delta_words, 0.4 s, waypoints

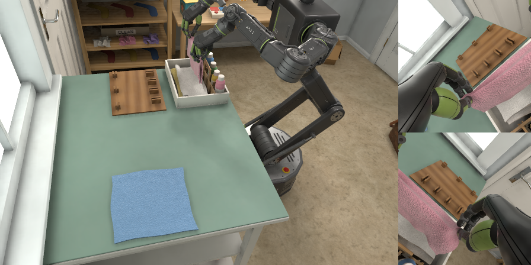R 12 658 1296, -2 100 0, -92 -2 -40, 0, tips 16 42 122, 23 59 125, 5 55 124, -10 43 56, -22 42 51. L 57 657 1094, -2 100 0, 100 2 7, 2, tips 17 -42 122, 24 -59 125, 6 -59 125, -10 -43 56, -22 -42 51. Base. Camera 1682, 5 70 71, 100 -7 0

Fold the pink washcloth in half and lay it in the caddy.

R right 0 tipaway 0t502521490i498486495m500490495r500500500l501499500 L right 0 close 2t501479490i497513495m500513494r500500500l500500500 B500500500
